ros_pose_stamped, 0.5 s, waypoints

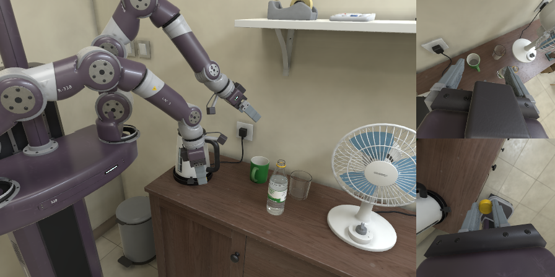R 317 285 983, 13 11 -99, 60 -80 -1, 30. L 370 517 1146, 44 57 -70, 79 -61 0, 94. Camera 719 -331 1476, -47 77 -43, 85 52 0
right_pose: {position: {x: 0.3167, y: 0.2848, z: 0.9829}, orientation: {x: -0.945, y: -0.316, z: -0.079, w: 0.034}}
right_gripper: {position: 0.0303}
left_pose: {position: {x: 0.3701, y: 0.5165, z: 1.1461}, orientation: {x: -0.827, y: -0.407, z: -0.350, w: 0.170}}
left_gripper: {position: 0.0937}

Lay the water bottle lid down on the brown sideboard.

right_pose: {position: {x: 0.2951, y: 0.3414, z: 0.8872}, orientation: {x: -0.912, y: -0.392, z: -0.108, w: 0.051}}
right_gripper: {position: 0.0002}
left_pose: {position: {x: 0.3623, y: 0.5273, z: 1.1480}, orientation: {x: -0.827, y: -0.413, z: -0.341, w: 0.174}}
